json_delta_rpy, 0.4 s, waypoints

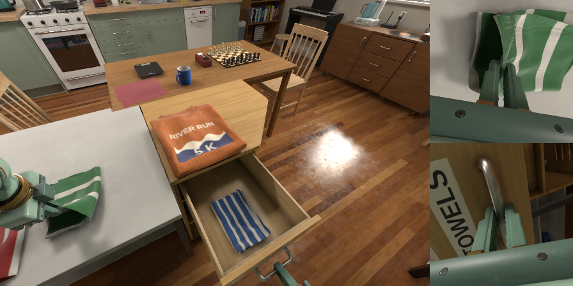R 279 -195 635, 84 42 -36, -31 -17 -93, 12. L 378 420 835, 18 9 -98, 88 43 20, 8. Base. Head 0 46. Camera 184 0 1285, 70 0 -72, 0 -100 0

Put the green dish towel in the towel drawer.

{"right": {"position": {"x": 3.0, "y": 0.8, "z": 0.6}, "rotation": {"roll": 0.2, "pitch": -0.2, "yaw": -0.1}, "grip": 0.06}, "left": {"position": {"x": -11.5, "y": -7.1, "z": -32.3}, "rotation": {"roll": -1.4, "pitch": 3.1, "yaw": 0.2}, "grip": 0.05}}
